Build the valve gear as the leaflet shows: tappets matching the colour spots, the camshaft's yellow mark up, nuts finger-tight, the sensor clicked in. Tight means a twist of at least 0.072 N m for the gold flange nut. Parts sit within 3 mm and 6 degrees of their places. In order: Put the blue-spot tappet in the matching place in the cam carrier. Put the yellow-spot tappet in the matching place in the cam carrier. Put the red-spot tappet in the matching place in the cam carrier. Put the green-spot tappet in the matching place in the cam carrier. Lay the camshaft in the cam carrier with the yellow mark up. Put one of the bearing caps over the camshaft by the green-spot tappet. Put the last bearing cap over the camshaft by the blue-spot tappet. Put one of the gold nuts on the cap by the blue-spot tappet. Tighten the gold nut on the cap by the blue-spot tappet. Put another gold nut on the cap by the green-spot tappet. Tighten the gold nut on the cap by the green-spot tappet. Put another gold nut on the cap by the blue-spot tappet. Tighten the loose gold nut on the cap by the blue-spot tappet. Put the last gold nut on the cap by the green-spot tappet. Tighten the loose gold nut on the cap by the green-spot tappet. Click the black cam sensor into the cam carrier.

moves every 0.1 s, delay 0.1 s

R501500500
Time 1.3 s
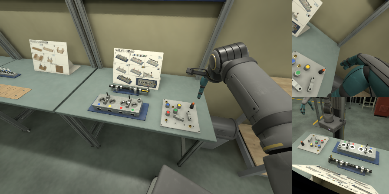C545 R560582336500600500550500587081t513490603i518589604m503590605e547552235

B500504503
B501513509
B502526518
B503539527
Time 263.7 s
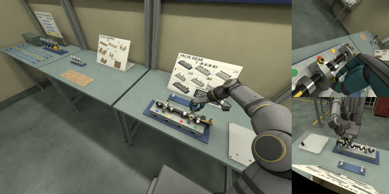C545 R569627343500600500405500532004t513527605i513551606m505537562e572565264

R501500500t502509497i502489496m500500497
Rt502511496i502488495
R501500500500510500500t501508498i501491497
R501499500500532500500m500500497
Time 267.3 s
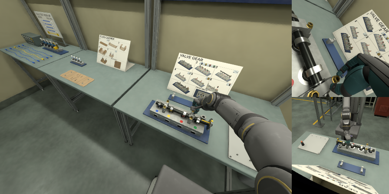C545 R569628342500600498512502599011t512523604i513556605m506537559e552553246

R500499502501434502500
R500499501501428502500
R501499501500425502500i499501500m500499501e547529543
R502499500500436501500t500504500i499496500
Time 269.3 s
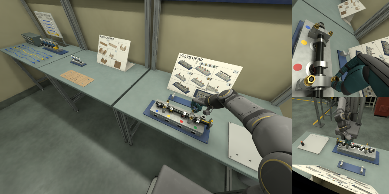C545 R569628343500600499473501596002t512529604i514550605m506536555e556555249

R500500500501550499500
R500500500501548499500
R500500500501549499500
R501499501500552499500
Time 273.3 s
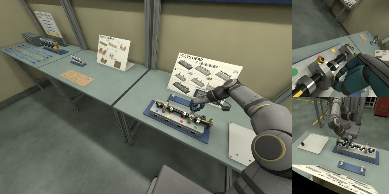C545 R569628343500600500406500535002t513528604i513550605m505536560e572565264

R500499499500570499500
R501499499500571499500
R501500499500568500500t502512496m500500497
R501500499501563500500
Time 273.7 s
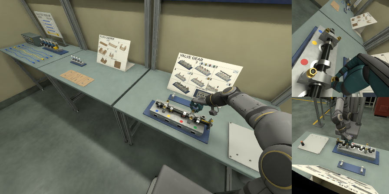C545 R569628343500600499442501582002t512528604i513549605m505537557e560556252

R501500499501556500500
R500499499501551499500m500500498
R500500500500548499500
R500499500500549499500
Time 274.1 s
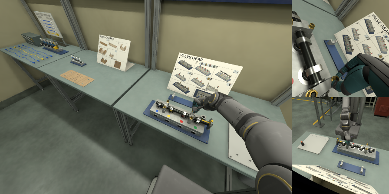C545 R569628343499600499514501599002t513529604i513550605m505537554e551553245

R500499500501551499500t501510497m500501499
R501499501501556498500
R501499501501563498500
R501499501500569498500
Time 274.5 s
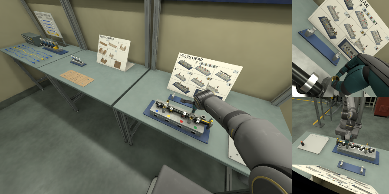C545 R569628343498600499564502577002t513529604i513550605m505537553e550554247

R501499501500573498500
R501499501500571498500
R501499500499562498500
R500499500499543498500t501506498i501494498
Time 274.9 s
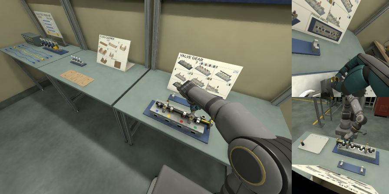C545 R569628343498600500599501511003t512528604i513549605m505538553e551559262

R500499500499517499500t501501500i500499500
R501499500500487499500t501499500i500501500
R501499500500460500500t501499500i500501500
R501499500500440500500t501498500i500502500
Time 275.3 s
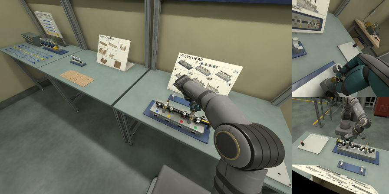C545 R569628343500600500597500477004t512527604i513550605m505538553e551563269

R500500499500430500500t501498500i500503500
R500500499500428500500t500497500i500503500
R500500498500431500500t500498500
R500499499500436501500i500502500m500499504
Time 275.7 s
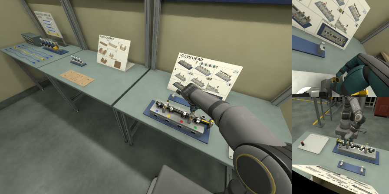C545 R569628343500600500592501538008t513525604i513553605m505538553e550555254

R501499500501442501500
R502499501501447500500m500499502
R503499501502451500500t499498500m500500501
R503499501501451500500
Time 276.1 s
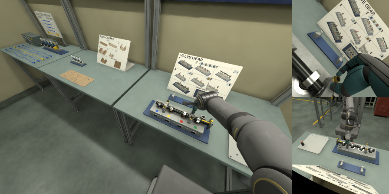C545 R568628343499600498539502592009t513524604i513555605m505536556e550553245

R502499501501449501500
R501499502502449501500
R500498502502461502500m500500501
R500498502m500500502
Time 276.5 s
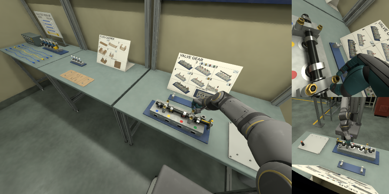C545 R569628342501600498486502599011t512523604i513555605m505537556e554554247

R501498501501491501500i499500500m500501503
Rm500501503
R501500500m500501503
Ri500501500m500500502
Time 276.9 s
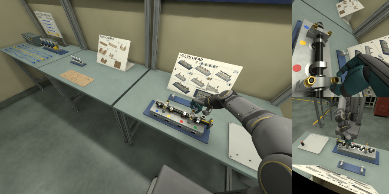C545 R569627343500600500466500594011t512522604i513556605m505537559e556555249

Rm500500502
R501500500500495500500
R501500500500485500500
R501500500500479500500t500504500i500495500m500500501
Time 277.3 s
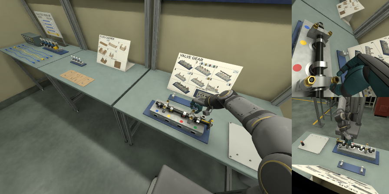C545 R569628343500600500464500593012t512522604i513557605m505537561e557555250

R501500500500479500500
R500500500500485500500i500495500
Rt500503500i500495500
Rt500503500i500495500
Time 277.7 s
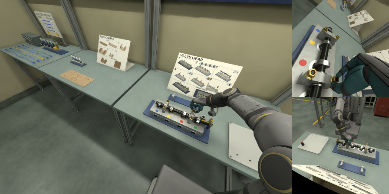C545 R569628343500600500446500584006t512526604i513552605m505537562e560556253

Rt500503500
R501500500500510500500t501500500
R501500500500528500500t501510497i502487495m500500499
R501500500500544500500t503521491i505477489m500500497
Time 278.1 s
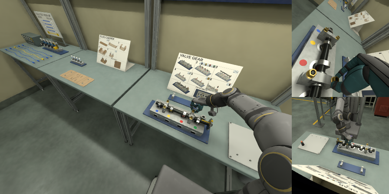C545 R569628343500600500448500585004t513527604i513550606m505537562e560556253

R501500499499552500500t503528487i506471484
R501500499500554500500t504527487i506473485m500500497
R501500499500552500500t504527487i506472484m500500497
R501500499501549500500
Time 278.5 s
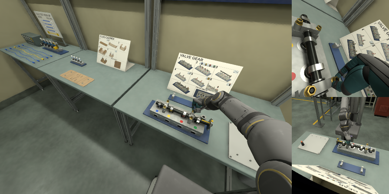C545 R569628343500600499501501600001t512529604i513548605m505537559e553554247

R500500499500549500500m500500497
R501500499500552499500
R501499500500552498500
R501499500501549498500t506526487m500500498
